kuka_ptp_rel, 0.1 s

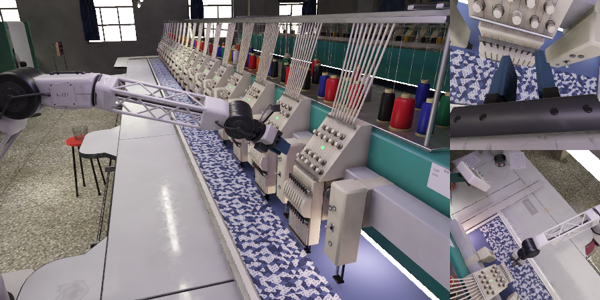R joints 10 19 16 70 18 24 -49, 1113 -166 450, 80 -1 -60, 26 -90 36, 26. Camera 679 -1104 850, 23 90 -37, 97 -26 -2

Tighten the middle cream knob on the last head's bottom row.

PTP_REL {A1 -0.17, A2 1.01, A3 -0.14, A4 -0.87, A5 -0.31, A6 -0.05, A7 0.38}
